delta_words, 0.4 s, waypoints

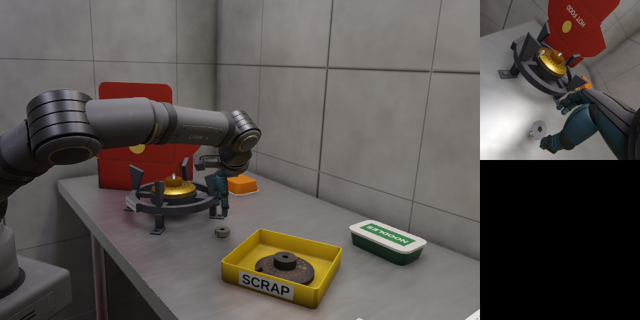R -32 313 830, 0 100 0, -22 0 98, 53, tips 12 6 105, 18 72 106, 3 72 106. Base. Camera 386, 1 24 97, 100 -3 0

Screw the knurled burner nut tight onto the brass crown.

R down 23 open 1t500500500i500501500m500500500
